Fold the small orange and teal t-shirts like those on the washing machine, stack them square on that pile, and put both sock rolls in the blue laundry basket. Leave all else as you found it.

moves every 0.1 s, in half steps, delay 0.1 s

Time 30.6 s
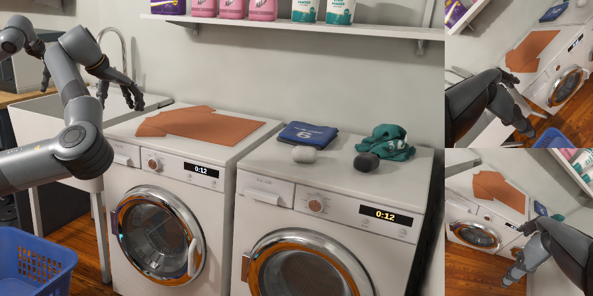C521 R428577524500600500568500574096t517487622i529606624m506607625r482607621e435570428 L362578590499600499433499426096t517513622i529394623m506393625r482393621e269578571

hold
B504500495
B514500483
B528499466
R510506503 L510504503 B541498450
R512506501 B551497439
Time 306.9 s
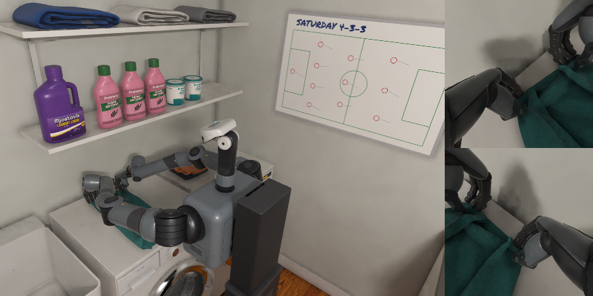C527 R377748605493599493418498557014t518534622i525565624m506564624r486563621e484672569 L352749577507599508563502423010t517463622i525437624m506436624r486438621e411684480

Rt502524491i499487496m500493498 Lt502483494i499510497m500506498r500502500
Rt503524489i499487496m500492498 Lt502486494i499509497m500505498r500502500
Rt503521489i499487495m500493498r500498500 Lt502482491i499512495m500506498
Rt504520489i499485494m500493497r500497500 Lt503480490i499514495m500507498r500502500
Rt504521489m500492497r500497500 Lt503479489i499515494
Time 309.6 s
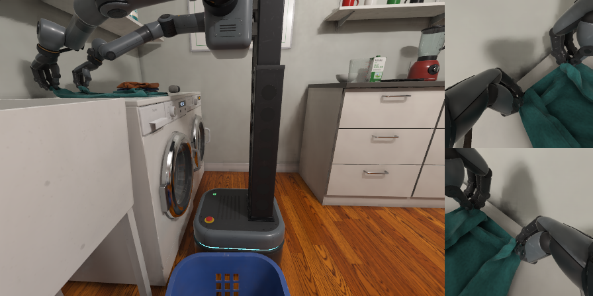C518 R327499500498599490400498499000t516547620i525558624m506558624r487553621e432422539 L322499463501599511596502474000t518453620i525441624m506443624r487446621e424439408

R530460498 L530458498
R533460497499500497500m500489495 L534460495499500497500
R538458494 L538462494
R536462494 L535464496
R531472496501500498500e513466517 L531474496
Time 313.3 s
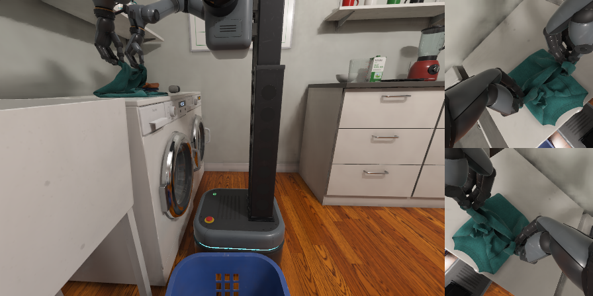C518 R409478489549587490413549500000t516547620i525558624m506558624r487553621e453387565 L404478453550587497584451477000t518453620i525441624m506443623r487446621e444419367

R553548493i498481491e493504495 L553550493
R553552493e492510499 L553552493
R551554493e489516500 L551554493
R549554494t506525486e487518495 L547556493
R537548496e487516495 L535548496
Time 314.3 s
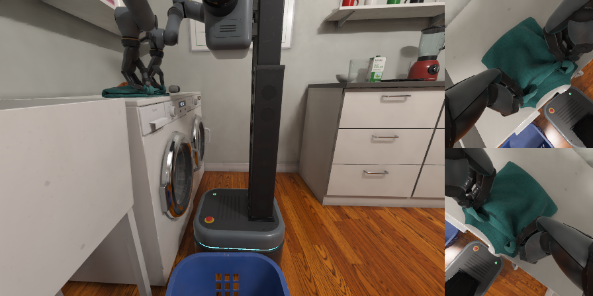C518 R430500487553584490415553499000t516547620i524558624m506558625r487553621e448393563 L425500450553585496582447477000t518453620i525441624m506443623r487446621e450426361

Lt503478488i498519492
Rt504518492i499485494m500491496r500501500 L500500500501500498500t502484493i499515495m500506498
Rt502500500i500494498m500497498r500504500 Lt502487494i499513495m500505498
R502500501501500498500t501488503i500501500m500501499r499507500 Lt501492497i499510497m500503499r500499500
Rt501486503 L503498499498500499500t500503501i500504499m500499500r500496500
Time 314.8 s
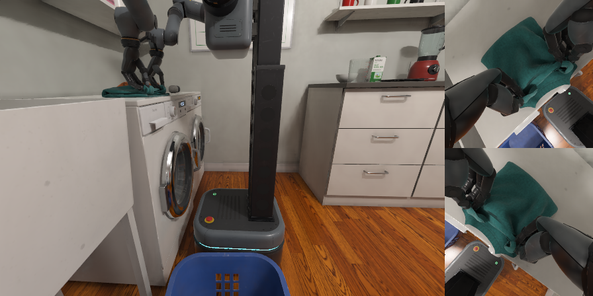C518 R430500487553584490415553499000t516547621i525558625m506558625r487554621e448393563 L425500450554584496581447477000t518454621i525441625m506443624r487446621e450426361

R504500499t501484503i500504500m500505500r499506500 L504498499499500497500t499513503i500498500m500495501r499492500
R505498498499500497500t500492501i500503500m500503500r500503500 L504500499i500499500m500497501r500495500
R506498500t500494500i501506500m500506500r500505500 L504500499499500497500t499516502i501493500m500493500r499492500
R506500500501500498500t500499500i500503501m500502501r500503500 L507500498t500506501i500498500m500498500r500498500
R509500499501500498500t500496500i501506501m500506501r499506500 L509500499t500507500i501494500m500494500r499493500
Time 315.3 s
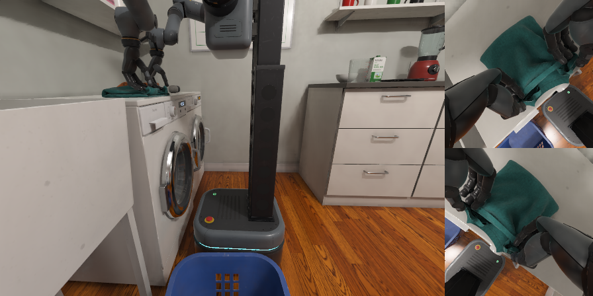C518 R431500486554583490416555499015t517530624i525562624m506562624r486562621e448393563 L426500450555583495581445478012t517467623i525439625m506439625r486439621e450426361

R509498499t500498500i500503500m500503500r500503500 L509498499501500498500t500501500i500498500m500498500r500498500
R511492498499500496500t500494500i501506500m500506500r499506500 L511492500499500496500t500506500i501493500m500493500r499493500
R513484498500500494500t500499500i500501500m500501500r500501500 L513484500498500495500t500501500i500498500m500498500r500499500
R509474499t500494500i501506500m500506500r500505500 L511474500t500506500i501494500m500494500r499494500
R503464499499500502500t500498500i500502500m500502500r500501500 L504464499500500500500t500502500i500499500m500498500r500498500
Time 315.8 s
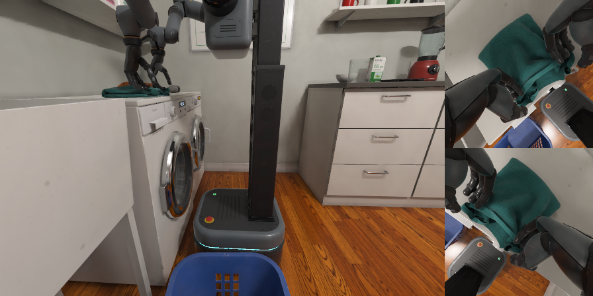C518 R434498486557582490418557499027t517525624i525569625m506569625r485569621e448392564 L429498450557582495579443478027t517474624i525432625m506432625r485431621e450425361

R491456501500500506500t500495500i501505500m500505500r500505500 L489454500502500507500t500506500i501495500m500495500r499494500
R480452503500500511500t500498500i500501500m500501500r500502500 L478452503504500512500t500502500i500499500m500499500r500499500e512498491
R471456505500500511500t500496500i500504500m500504500r500504500e521476505 L471456503503500510500t500504500i500496500m500496500r500496500e506506496
R473466503501500509500 L474466501502500507500
R480480502m500502500 L482478502
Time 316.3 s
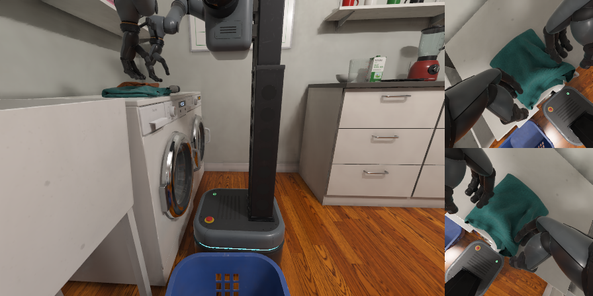C518 R430487487552585490415552500036t516521624i526573625m506573625r485573621e454387566 L426487450553585496582448477035t516479624i526428625m506427625r485427621e452423360

Li500499500
hold
L500500500
R498498499 L497500501
R484494503500500506500 L482496502502500507500
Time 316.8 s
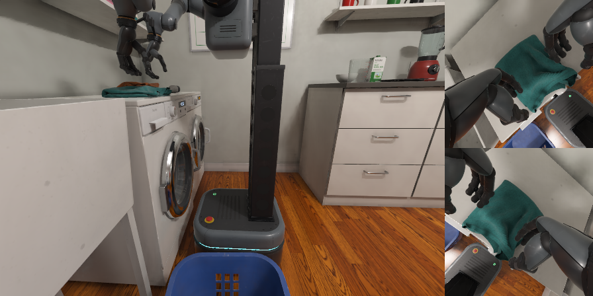C518 R428484487550586490413550500040t516519624i526575625m506575625r485575621e455386566 L423484450551586497583450477040t516481624i526425625m506425625r485425621e452422360

R466490505499500515500t500499500m500501500 L465490503504500514500t500501500i500499500
R447488507499500521500 L447488505505500521500
R435490509500500525500r500501500 L435488509508500526500m500499500r500499500
R431494510501500528500 L431492510508500526500
R431496510500500530500e497506501 L431496510508500526500
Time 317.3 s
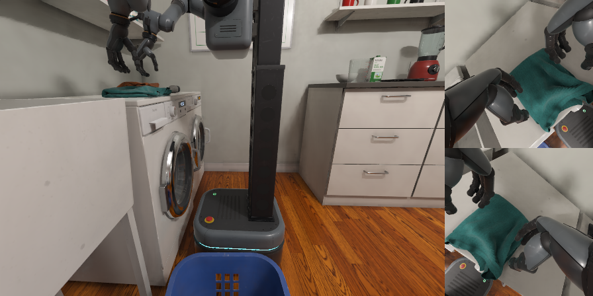C518 R415482489534593490406534500041t516518624i526575625m506576625r485576621e455386568 L410482452535593501591466475041t516482624i526425625m506425625r485424621e452423360

R433500508498500529500e494510500 L433500508507500528500
R435506509499500527500 L436506507507500528500
R435518509499500527500 L436520507508500526500
R438530508500500525500 L438530508508500524500
R449532507499500521500 L447532505505500521500
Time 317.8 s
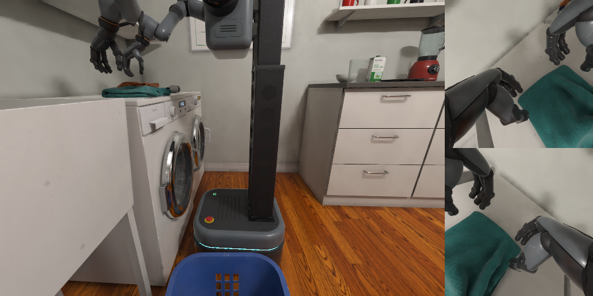C518 R396484491510599490400509499041t516518624i526575625m506576625r485576621e453390568 L391484454512599507596490473041t516482624i526424625m506424625r485424621e450428362

R462528506498500516500 L463528504505500517500
R482516504 L482516502
hold
hold
hold
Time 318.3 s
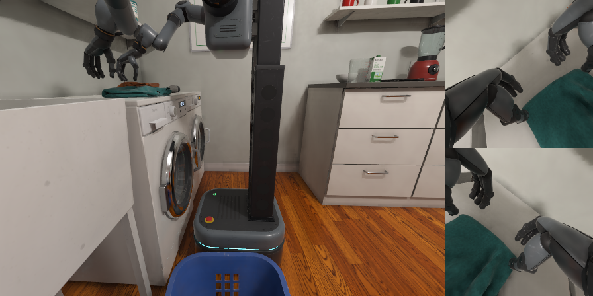C518 R388489492500599490400500499041t516518624i526575625m506576625r485576621e449397569 L384489455503599510596500473041t516482624i526424625m506424625r485424621e449433363

R499510502500504500500 L496510499501498498500e497500503
R496520505501506498500t500501500m500499500r500499500 L491520497499498497500t501499500i500501500m500501500r500501500e494498504
R495532507500510494500e487510489 L487530495498498495500e491508507
R497538508498514493500r500498500e484512486 L485536495498498493500i500500501r500502500e491514507
R498540506500514494500t500501500i500499500m500499500e483520488 L489540496498498493500t500495500i500502500m500501500
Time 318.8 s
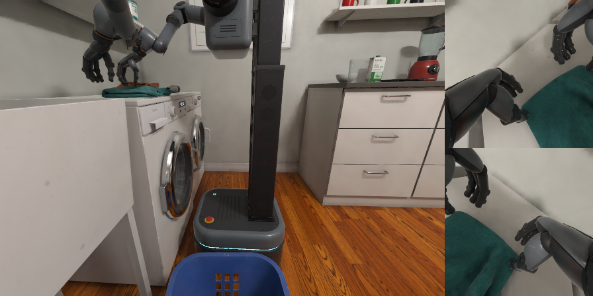C518 R388496493503599489400504507040t516519624i526575625m506575625r485575621e447400567 L382495454507599509597496475040t517481624i526425625m506425625r485425621e447435364

R499538504500512494500m500499500e484520486 L492540497498498495500t500499500i500501500m500501500
R499536502500510494500 L496540499499498496500
R499534502 L498540499
R500528500499502497500 L500534500499500497500
R502522501 L500526500
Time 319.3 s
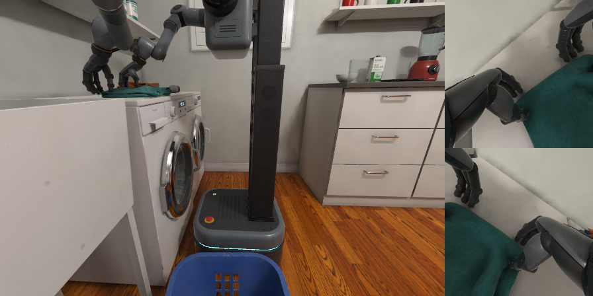C518 R388505494507599489401508514039t516519624i526574625m506574625r485574621e444404564 L381505454510599508597492476038t517480624i526426625m506426625r485426621e446439366

R500510500500502500500 L502512501
hold
R500504500 Lt500501500
Rt501500500
hold
Rt501501500i500499500r500497500 Lt500499500i500501500r500504500
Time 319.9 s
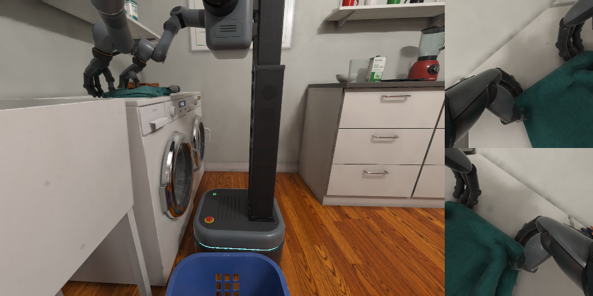C518 R388506494507599488401509515039t517519624i526574625m506574625r485574621e443406564 L381507454511599508597491476038t517480624i526426625m506426625r485426621e446440367

R503502499501500504500t501507499i500496499m500498499r501494500 L501502498501500503500t500495499i500504499m500502499r501506500
R503502499500500506500t501515497i499492498m500496499 L501502498502500505500t500497500i500504500m500504500r500503500
R500502500501500504500t502526493i499486497m500492498 L500502500502500505500t500493499i500504499m500502500r500503500
R497504501t503529491i499485496m500491498r500498500 Lt501483496i499509498m500504499r500502500
R497504501501500503500t502519494i499489498r500497500 L497502501499500502500t502475493i499514497m500507498r500504500
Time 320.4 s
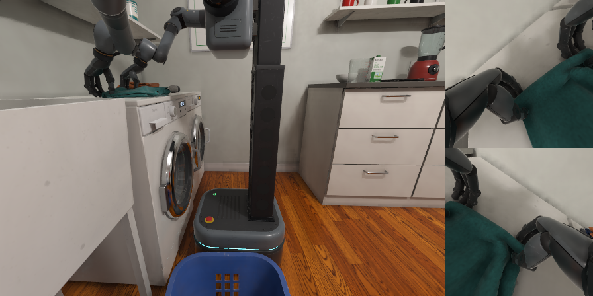C518 R388506494504599489401506515008t518540619i525562622m506567623r486568621e443407564 L381507454508599509597494476026t517473622i525432624m506429624r485431621e447441366

R499502502t501506499i500494499m500495500r500495500 L497502501t501482495i499510498
Rt500499501i500497500m500497500r500495500 Lt500493498i500505499r500504500
Rt500498501m500498500 Lt500500501i500502500m500502501r500504500
Rt499495502i500500501m500500501r500501500 Lt499504502i500500501m500501501r500504500
Rt498488504i500503502m500501501r500503500 Lt500501501i500502500r500503500
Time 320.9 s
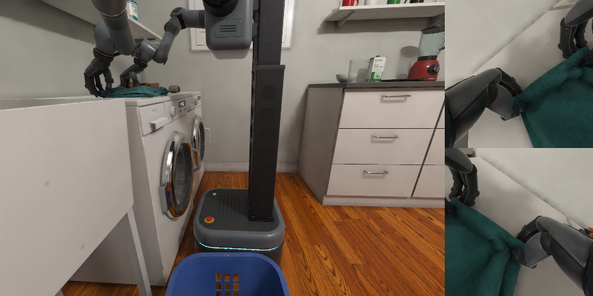C518 R388506494503599489401505515009t518539620i525563623m506565624r486563621e443407565 L381507454507599509597495476009t518462621i525438624m506435624r486437621e447441366

Rt498486504i500504502 Lt500502501i500502500m500502500r500503500
Rt499491503i500502501r500499500 Lt500497500i500504499m500503500
Rt500501500i500496499m500498500r501494500 Lt500495499i500505499m500503499r500502500
Rt500509498i499492498m500496499 Lm500503499
Rt501511497i499492498m500496499 Lt500498500i500503500r500502500
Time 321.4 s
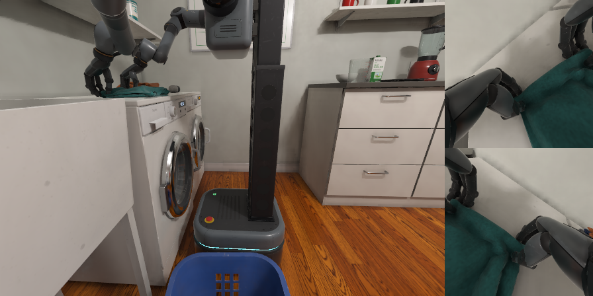C518 R388506494503599489401505515013t517534622i525562624m506564624r486561621e443407565 L381507454507599509597495476007t518462621i525439624m506437624r486440621e447441366

Rt501515495i499492497m500495498 Lt500494499i500505499m500503500
Rt501515495i499492497m500495499r500499500 Lt501490497i499508498m500504499
Rt502520492i499488496m500494498r500499500 Lt501484494i499512496m500506498r500502500
Rt503524489i499486494m500493497r500498500 Lt502483493i499512496m500507498
Rt504527486i499483493m500491496 Lt503476489i499516494m500509497
Rt504528486r500498500 Lt503474487i499517493m500509497r500501500
